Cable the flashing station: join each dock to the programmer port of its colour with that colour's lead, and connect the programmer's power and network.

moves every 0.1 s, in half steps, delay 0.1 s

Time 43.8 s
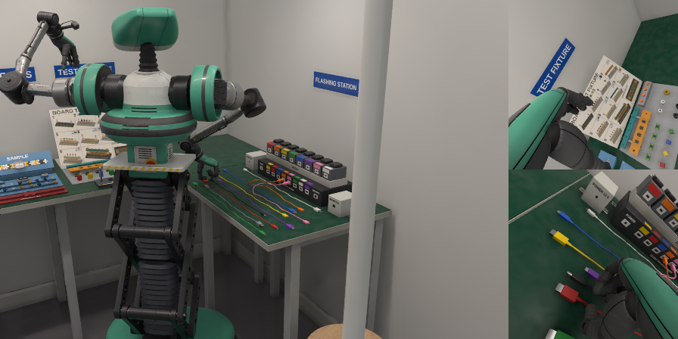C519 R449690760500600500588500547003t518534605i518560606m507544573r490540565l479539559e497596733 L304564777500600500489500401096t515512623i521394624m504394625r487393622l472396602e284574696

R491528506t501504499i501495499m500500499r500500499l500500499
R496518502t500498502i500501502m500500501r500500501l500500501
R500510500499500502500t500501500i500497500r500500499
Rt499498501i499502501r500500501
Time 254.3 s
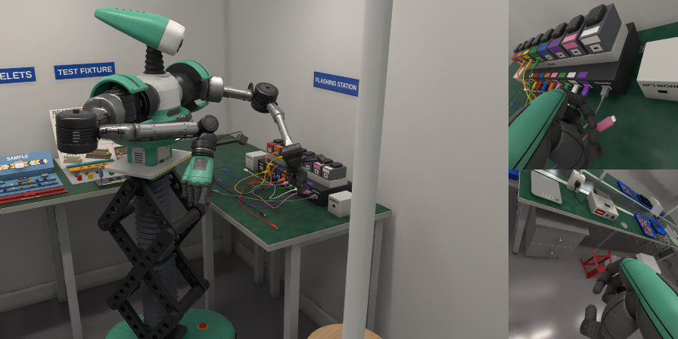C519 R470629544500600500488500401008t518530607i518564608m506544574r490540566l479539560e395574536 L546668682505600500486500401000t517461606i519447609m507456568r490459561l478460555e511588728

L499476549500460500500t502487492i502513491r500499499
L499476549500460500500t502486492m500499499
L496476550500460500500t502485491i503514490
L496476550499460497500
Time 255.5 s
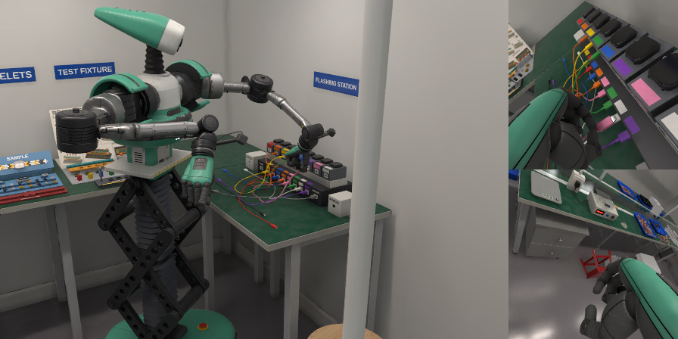C519 R470629544500600500488500401008t518530607i518564608m506544574r490540566l479539560e395574536 L550661709506600503551499414000t517460606i519446609m507456566r490458559l479459553e507583742

L518516512t504480486i505519485m500500499r500499499
hold
hold
Lt504479485i505520484m500500499r500500499l500499499
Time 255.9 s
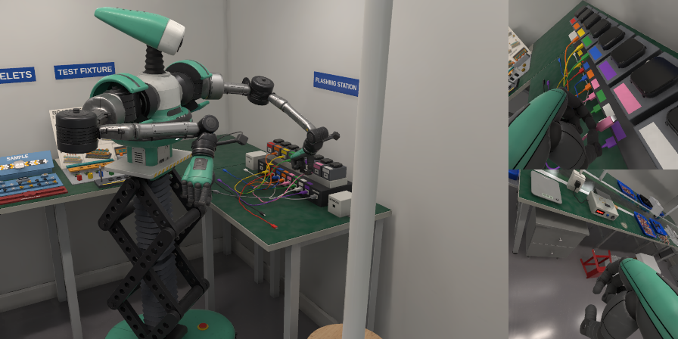C519 R470629544500600500488500401008t518530607i518564608m506544574r490540566l479539560e395574536 L553664711506600503551499414000t517460606i519446609m507456565r490457558l478459553e507584741

hold
Lt504478484i505521483
hold
Lt505477483i506522482m500499499r499500499
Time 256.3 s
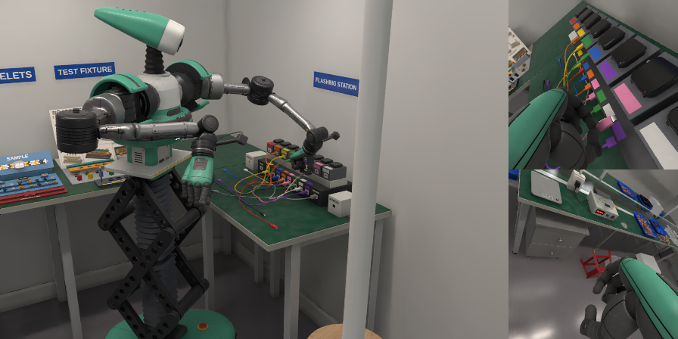C519 R470629544500600500488500401008t518530607i518564608m506544574r490540566l479539560e395574536 L553664711506600503551499414000t517460606i519446609m507456564r490457557l478458552e507584741

hold
hold
hold
hold
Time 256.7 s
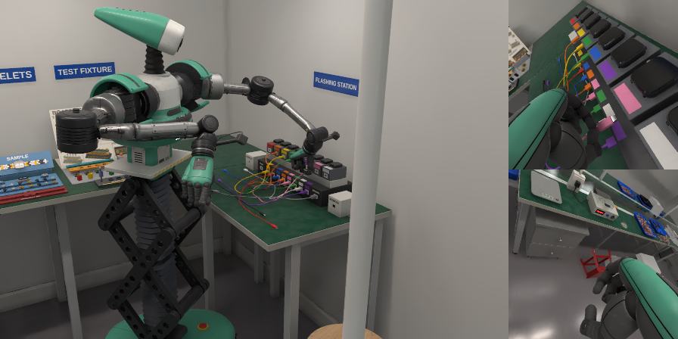C519 R470629544500600500488500401008t518530607i518564608m506544574r490540566l479539560e395574536 L553664711506600503551499414000t517460606i519447609m507455563r489457557l478458552e507584741

hold
hold
hold
hold
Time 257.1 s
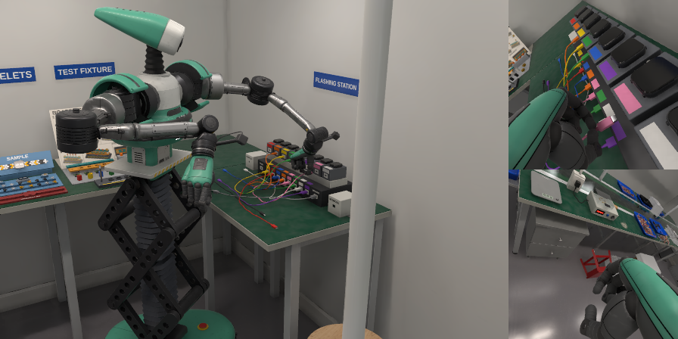C519 R470629544500600500488500401008t518530607i518564608m506544574r490540566l479539560e395574536 L553664711506600503551499414000t517460606i519447609m507455563r489457557l478458552e507584741

hold
hold
hold
hold
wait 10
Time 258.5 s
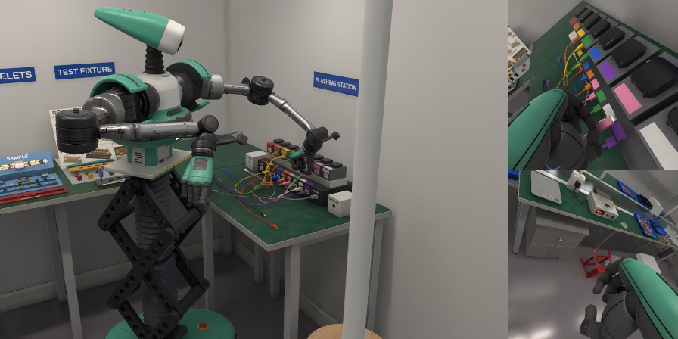C519 R470629544500600500488500401008t518530607i518564608m506544574r490540566l479539560e395574536 L553664711506600503551499414000t517460606i519447609m507455563r489457557l478458552e507584741

hold
hold
hold
hold
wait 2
